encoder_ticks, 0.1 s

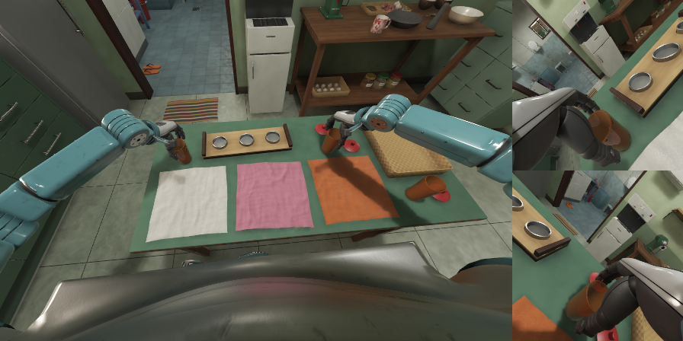R joints 56 62 -65 100 47 -50 41, 540 -339 862, 1 0 -100, 100 7 1, 77, tips 16 0 124, 21 92 125, 4 93 126. L joints 49 46 -54 103 34 -66 43, 548 233 864, 1 -1 -100, -99 11 -1, 77, tips 15 0 125, 21 -93 125, 4 -92 126. Torso joints 308. Base. Camera 135 -7 1347, 51 -5 -86, -10 -100 0
2684,2759,1312,3183,2580,1476,2512,77,16,0,124,21,92,125,4,93,126,2608,2568,1437,3216,2439,1299,2542,77,15,0,125,21,-93,125,4,-92,126,308,0,0,2048

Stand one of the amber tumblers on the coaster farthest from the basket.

2684,2759,1312,3183,2580,1476,2512,78,16,0,124,21,93,125,4,93,126,2608,2569,1437,3216,2439,1299,2542,69,15,-4,125,21,-88,125,4,-87,126,308,0,0,2048
